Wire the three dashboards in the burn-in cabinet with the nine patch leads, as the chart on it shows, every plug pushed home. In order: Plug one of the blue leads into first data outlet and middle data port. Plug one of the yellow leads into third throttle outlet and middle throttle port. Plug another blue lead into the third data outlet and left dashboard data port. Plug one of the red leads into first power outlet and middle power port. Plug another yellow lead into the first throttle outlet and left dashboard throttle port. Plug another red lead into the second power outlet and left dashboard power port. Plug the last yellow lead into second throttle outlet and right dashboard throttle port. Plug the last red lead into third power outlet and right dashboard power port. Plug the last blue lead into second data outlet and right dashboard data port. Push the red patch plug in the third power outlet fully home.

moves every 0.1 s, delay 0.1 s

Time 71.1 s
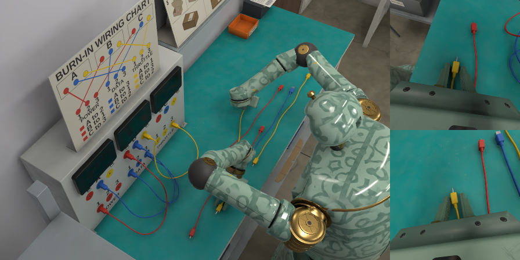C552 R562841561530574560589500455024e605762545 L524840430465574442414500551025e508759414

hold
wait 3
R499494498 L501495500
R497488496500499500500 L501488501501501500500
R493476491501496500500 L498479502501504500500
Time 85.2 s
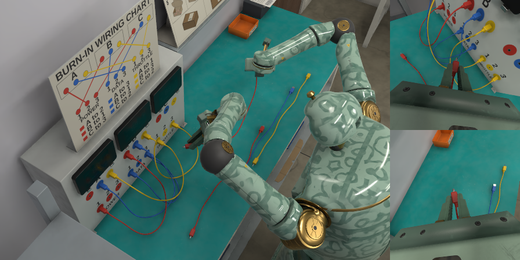C552 R563794563502574567600500497014e629735546 L496795465435574486479500598014e516730407

R492495496 L493494498
R497498499 L498497499500501500500
hold
hold
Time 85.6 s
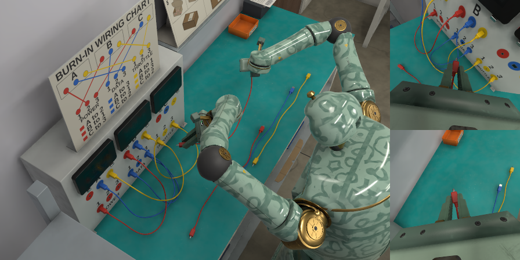C552 R558792561498574567600500503014e626733544 L492792464433574491487500599014e515728402

hold
hold
L501500499
L501501499
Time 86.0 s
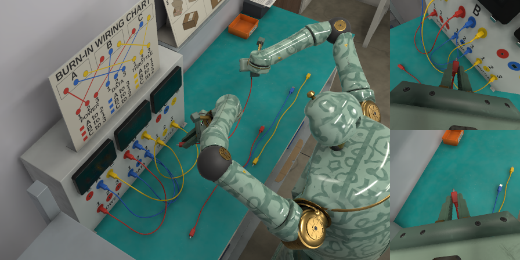C552 R558792561498574567600500503014e626733544 L493792465433574491487500599014e515728402

hold
hold
hold
Le495506498
Le490514497
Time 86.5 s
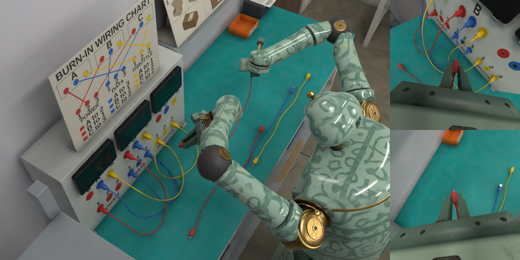C552 R558792561498574567600500503014e626733544 L493792464433574491487500599014e515729402

Le487520497
Le486523497
hold
Le495509499
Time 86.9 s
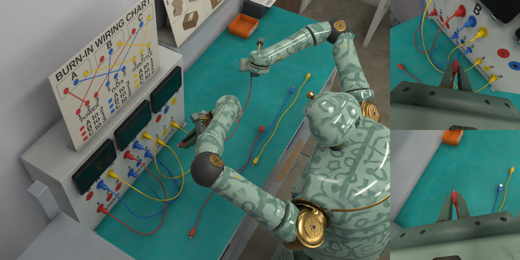C552 R558792561498574567600500503014e626734544 L493792464433574491487500599014e510736401

hold
hold
hold
hold
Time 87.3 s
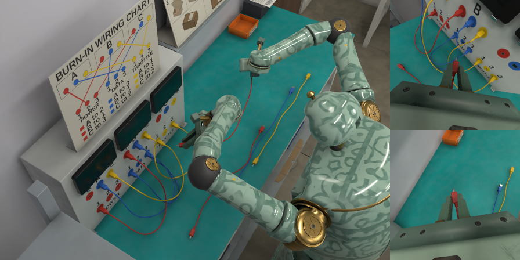C552 R558792561498574567600500503014e626733544 L493792464433574491487500599014e509738401

hold
hold
hold
B500503503
B502512512
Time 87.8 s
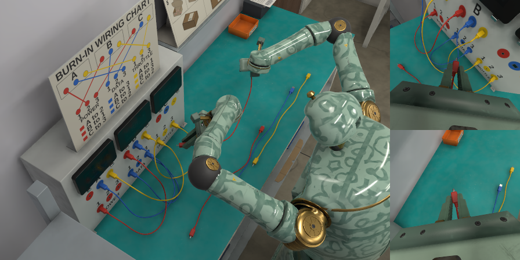C552 R558792561498574567600500503014e626733544 L493792464433574491487500599014e509738401

B503526526
B505540540
B505551552
B506559560
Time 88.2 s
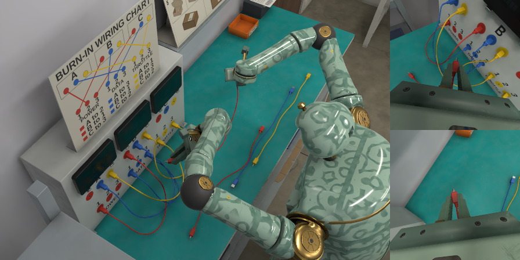C552 R537792545492574566599500512014e611734536 L481792443434574485478500598014e504738385

B506563563
B506562563
B505558559
B505552553
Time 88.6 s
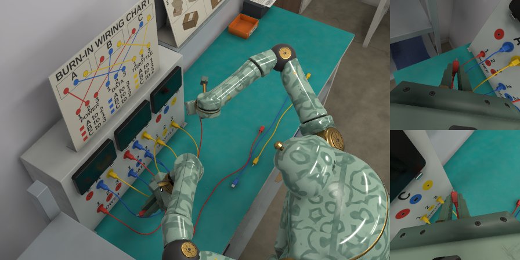C552 R499792504480574564596500530014e574733510 L462792394438574474461500592014e495738342

R502499500500499501500 B505540541
B504527528
B502512513
R502500503499500500500
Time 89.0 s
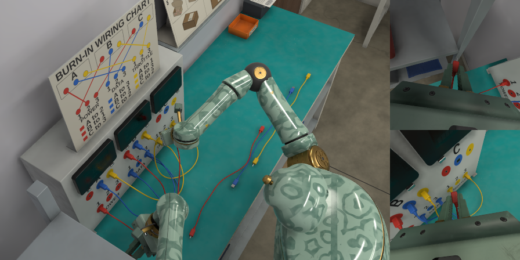C552 R480792476473574562592500540014e551733488 L455792363441574468452500588014e493738311

hold
hold
hold
hold
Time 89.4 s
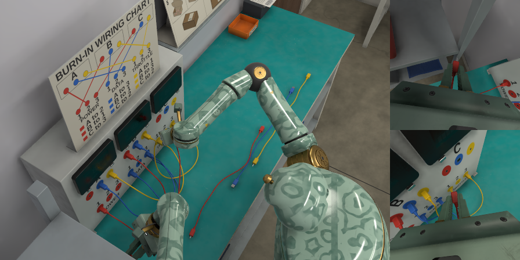C552 R480792477473574561592500540014e550734487 L455792364441574467452500587014e493738311

hold
hold
hold
hold
L499499502500503500500
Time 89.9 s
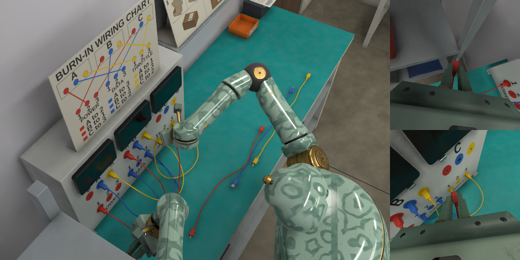C552 R480792477473574561592500540014e550734487 L455792363441574467452500587014e493738310

L496498504500506500500e501498499
L493498507500510500500e502496497
R500499498 L491497511500513500500e501498495
R498499492500498500500 L490497513500515500500
